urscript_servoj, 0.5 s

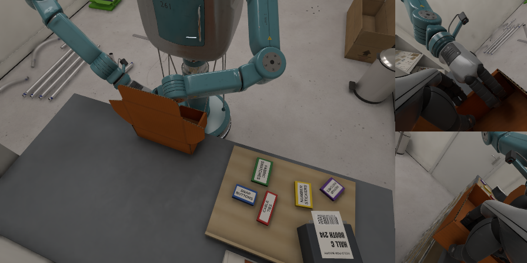R joints 97 27 -128 100 -68 13 141, 415 -27 805, 1 9 -100, 4 99 9, 21, tips 15 29 124, 21 64 125, 4 65 125. L joints 61 26 -68 91 81 -53 -39, 475 -5 847, 8 -15 -99, -3 99 -15, 30, tips 15 -25 124, 21 -71 126, 4 -69 125. Torso joints 287. Base. Camera 855 351 1499, -49 -20 -85, -34 94 -3
servoj([1.6862, 0.4699, -2.2273, 1.7540, -1.1933, 0.2221, 2.4648]) # right
rq_move(200) # right
set_thumb([0.015, 0.029, 0.124]) # right
set_index([0.021, 0.064, 0.125]) # right
set_middle([0.004, 0.065, 0.125]) # right
servoj([1.0656, 0.4569, -1.1930, 1.5845, 1.4114, -0.9193, -0.6850]) # left
rq_move(174) # left
set_thumb([0.015, -0.025, 0.124]) # left
set_index([0.021, -0.071, 0.126]) # left
set_middle([0.004, -0.069, 0.125]) # left
set_torso([0.287])
set_base([0.000, 0.000, 0.0000])

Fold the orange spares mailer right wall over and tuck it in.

servoj([1.6734, 0.4775, -2.2067, 1.7414, -1.1828, 0.2425, 2.4438]) # right
rq_move(199) # right
set_index([0.020, 0.064, 0.125]) # right
set_middle([0.004, 0.064, 0.125]) # right
servoj([1.0610, 0.4451, -1.2169, 1.5560, 1.3784, -0.9242, -0.6816]) # left
set_thumb([0.015, -0.025, 0.125]) # left
set_index([0.021, -0.070, 0.126]) # left
set_middle([0.004, -0.070, 0.125]) # left
set_torso([0.286])
